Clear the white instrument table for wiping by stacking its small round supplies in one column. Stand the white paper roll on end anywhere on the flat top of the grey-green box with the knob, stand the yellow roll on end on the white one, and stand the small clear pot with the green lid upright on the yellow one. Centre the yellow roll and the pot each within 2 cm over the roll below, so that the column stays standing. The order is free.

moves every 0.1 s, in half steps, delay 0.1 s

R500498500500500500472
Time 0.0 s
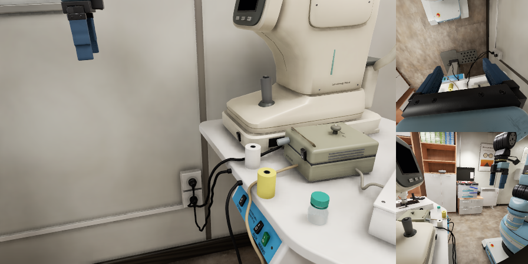C524 R445521407500600500478500598094e361414353

R509504502
R525514502
R548530505500500498500
R570544508501500496500
R584552509501500496500
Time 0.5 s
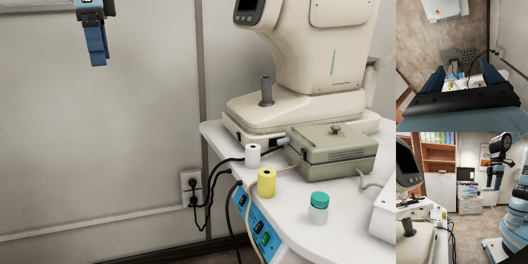C524 R453526408501600500478500598078e367414356

R590554507501500496500
R593556509502500493500
R593556511502500493500
R593556511501500494500
R593556511500500492500
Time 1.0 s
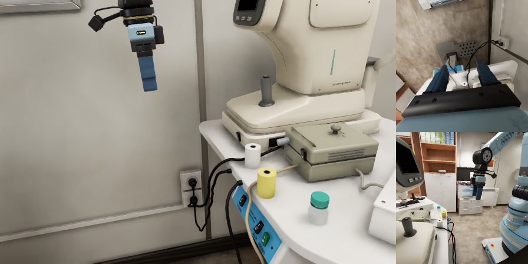C524 R477541411505600501478500598066e390418368

R595556508502500491500
R595554508502500491500
R595554510502500491500
R595552510502500491500
R596552508502500493500
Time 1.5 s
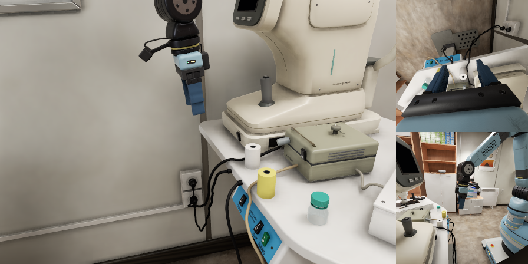C524 R502557414511599502478500598066e413428378

R595552510502500493500
R595552510501500494500
R595550510501500494500
R584544509
R567536506501500496500
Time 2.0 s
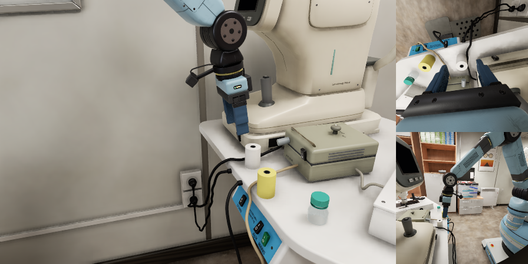C524 R528572417515599503478500598066e435443384

R544524504
R519512502
R504502501
hold
hold
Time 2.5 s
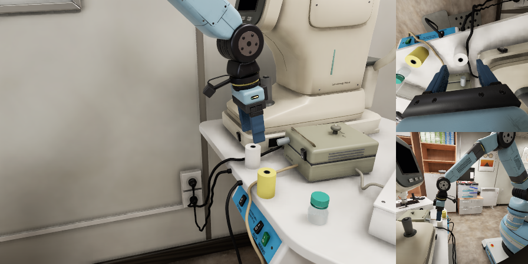C524 R535577418516599504478500598066e443451386

hold
hold
hold
R498492499
hold
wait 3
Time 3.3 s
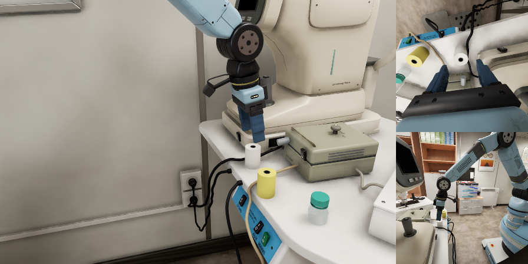C524 R535577418517599504478500598066e442451386

R500512500
R502528500
R502544500
R501550498501500498500
R500548498
R500538500500500500489
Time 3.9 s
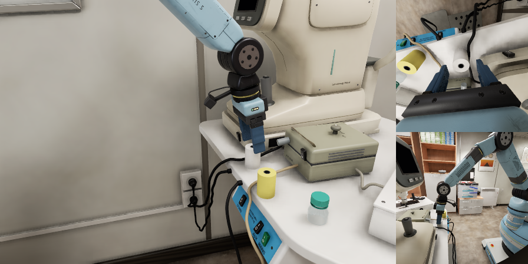C524 R536586418517598504478500598066e446455387

R500526502
R500520500
hold
R498500499
R498496499500500500478
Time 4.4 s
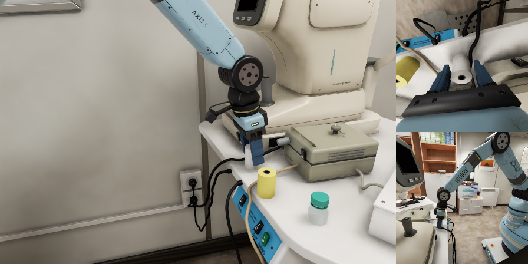C524 R536593418517599504478500598055e450459388

hold
R500496500
hold
hold
hold
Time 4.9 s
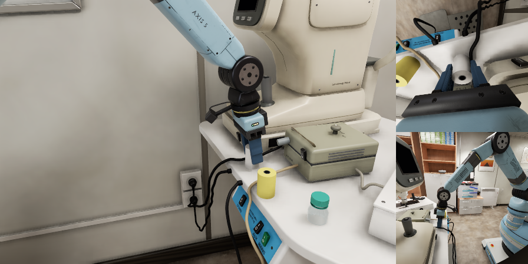C524 R536593417517599504478500598040e450459388

R500478500500500498504
R502458500
R509432496
R520418491
R538410487
R556416485
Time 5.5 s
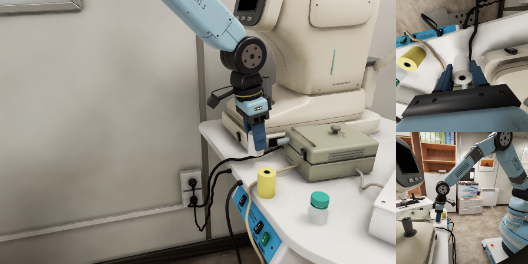C524 R539581417518598504478500598040e446454386

R572432483
R584448482
R593468486
R595480492
R582494497
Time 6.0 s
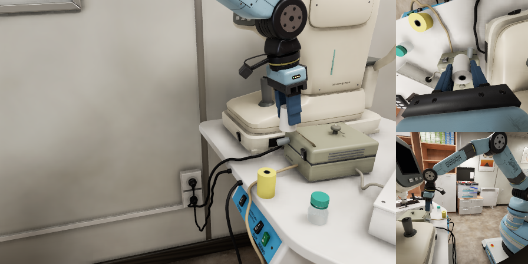C524 R559565413517598503478500598040e452459382

R562504500
R535506500
R513504501
hold
hold
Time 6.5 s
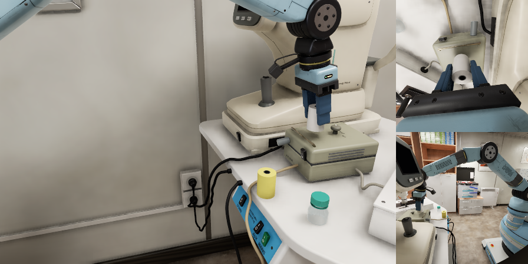C524 R573566413517598504478500598040e461472382

R500496498
hold
R498498499
R498506500
R498514500
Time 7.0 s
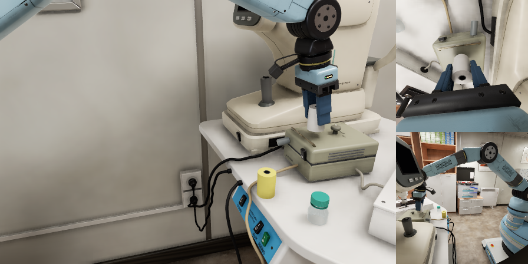C524 R573566413517598504478500598040e461472382

R500516500
R500514500
R498510500
R498506500
hold
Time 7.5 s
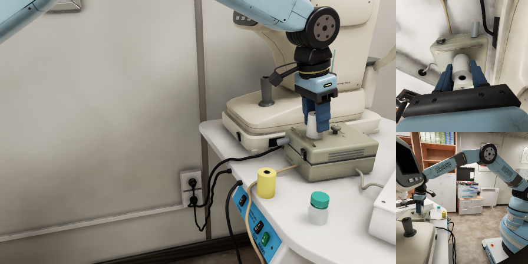C524 R573571413517598504478500598040e462473383

hold
R498498499
hold
R498498499500500500515
hold
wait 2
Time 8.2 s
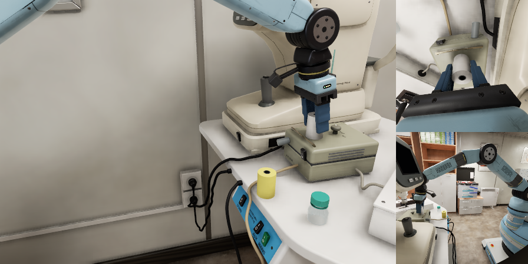C524 R573571413517598504478500598047e462473382

hold
hold
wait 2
R498478499500500500511
R493460498
R478458493
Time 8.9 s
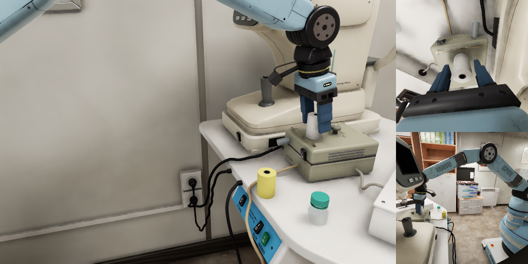C524 R573569413517598504478500598056e462473382

R460472487
R436492474
R419512464
R413526453
R413532447
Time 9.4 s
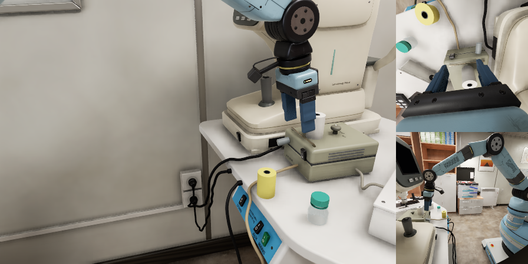C524 R558567406518598504478500598066e453460379

R420536439
R427536435500500502500
R446534437
R465526449
R484516467
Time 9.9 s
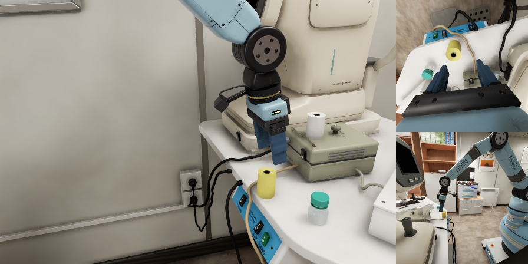C524 R540577390517598504478500598066e446449371

R494506485
hold
hold
hold
R498518499
R495538497
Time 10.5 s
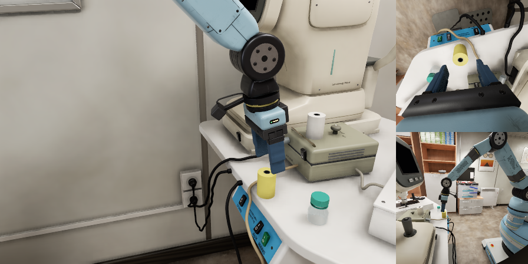C524 R539579387517598504478500598066e446449369

R495552497
R495550497500500500489
R498542499
R498526500
R498512500
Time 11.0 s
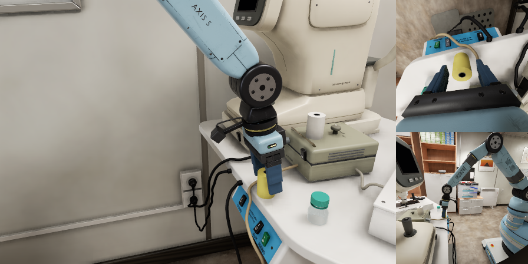C524 R538592386516599504478500598061e451455369

hold
hold
R500496500500500500478
hold
hold
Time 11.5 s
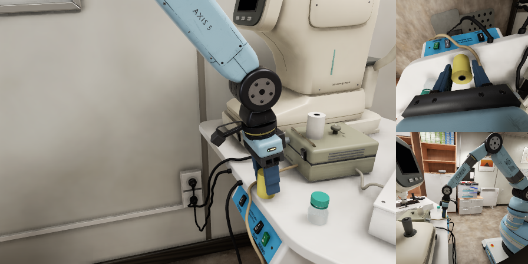C524 R538593386517599504478500598042e452456369

hold
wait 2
R500478500
R503456503
R513432511
R523420519
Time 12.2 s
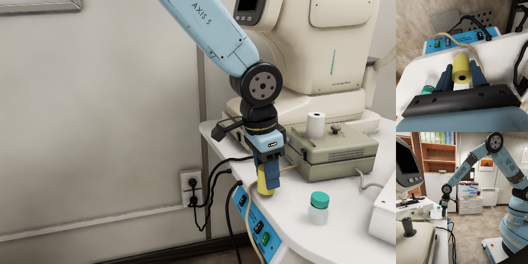C524 R539589386517599504478500598039e450454369

R535412525
R542412531
R550416537
R555420542
R560428545
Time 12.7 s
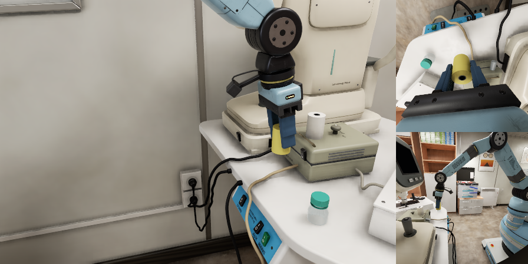C524 R548568394516599504478500598039e447450372

R565436548
R570444551
R568456554
R560474545
R546490536
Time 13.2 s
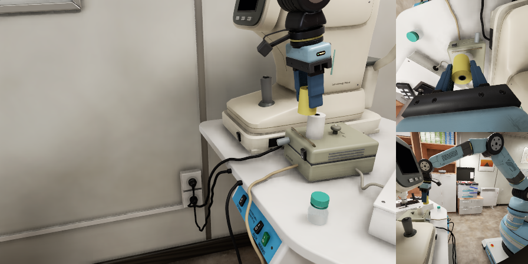C524 R566552408516599504478500598039e454460378

R526500521
R510502508
hold
hold
hold
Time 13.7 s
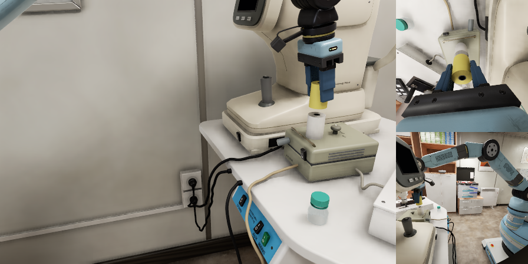C524 R573552413516599504478500598039e459468381

R498506500
R498514500
R498518500
R498514500
R498510500
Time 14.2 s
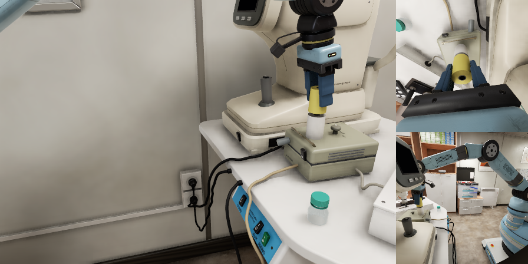C524 R573556413516599504478500598039e459468381

R498506500
hold
hold
hold
R500496498500502498516
hold
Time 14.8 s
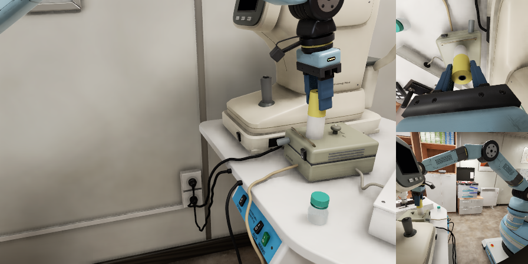C524 R573557413517599504478500598039e460469381

R498498500500500500500
hold
hold
hold
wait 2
R498474499500500500511
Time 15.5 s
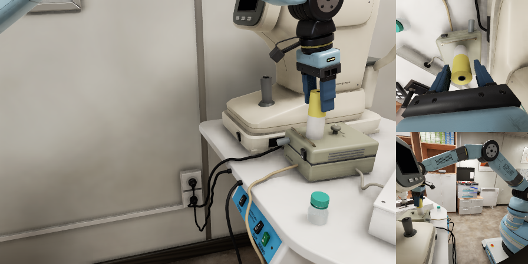C524 R573557413517598504479500598055e460469382

R497454497
R489438490
R481440482
R468458462
R461486441
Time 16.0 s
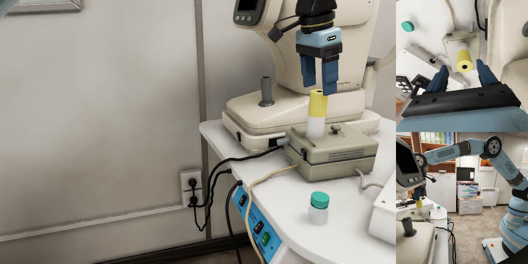C524 R570546410517598504479500598066e456464380

R457512422
R456532412
R462546408
R470550409
R479558411500500500500
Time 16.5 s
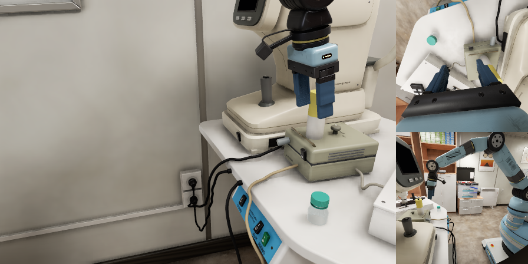C524 R560553388517598504479500598066e449453369

R485562413
R493570417
R497574429
R502570450
R503560470
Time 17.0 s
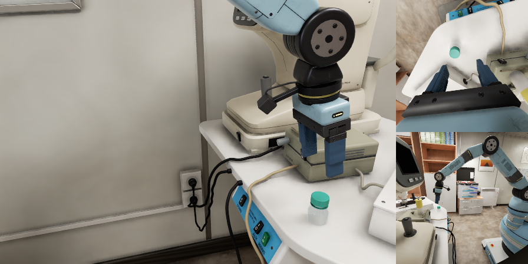C524 R558572367517598504479500598066e453455359

R503536487
R501514496
hold
hold
hold
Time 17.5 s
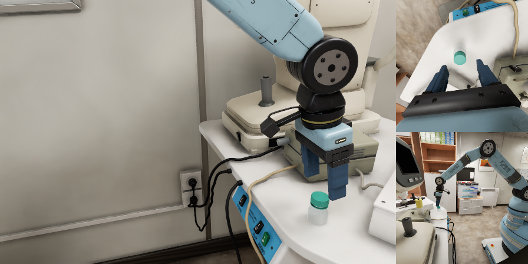C524 R559579364517598504479500598066e457459357

R498512499
R495528497
R495544495
R495550495
R497548497
R498540499500500500489
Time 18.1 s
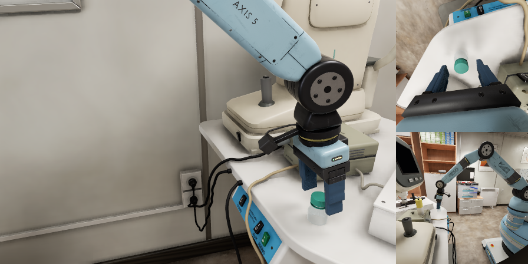C524 R558588363517598504479500598066e460463356

R498528500
R498518500
R498508500
hold
hold
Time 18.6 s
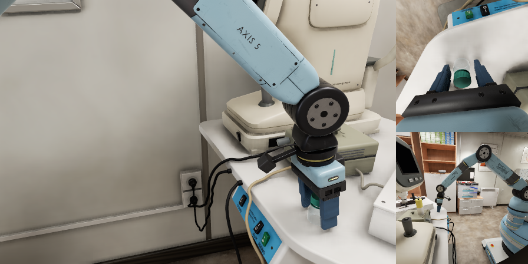C524 R558596363517598504478500598055e463467356

R500494500500500500476
hold
hold
R498498499
hold
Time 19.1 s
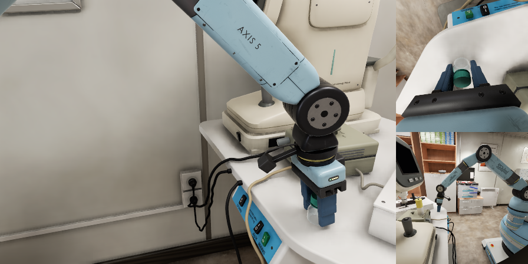C524 R558596363517599504478500598038e463467356

hold
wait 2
R499478502
R499454506
R504426516
R508410525
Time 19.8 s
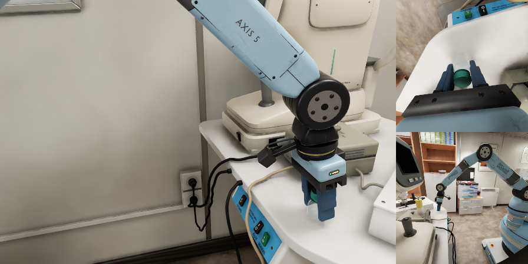C524 R558592364517598504479500598037e461465357

R511398536
R513398544
R513402553
R515404556
R519410563
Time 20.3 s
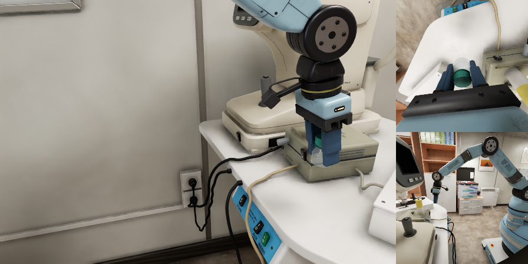C524 R561567374517598504479500598037e454456362

R521414569
R523422577
R523430581
R527442586
R528454590
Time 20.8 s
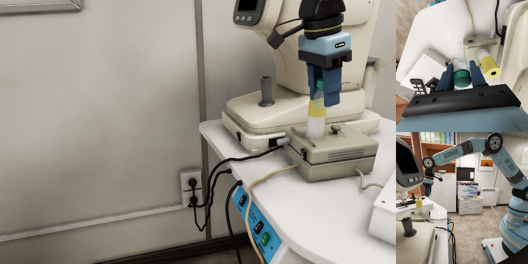C524 R567546393517599504479500598037e452456371

R524474583
R518490566
R511500536
R503502514
R499498502
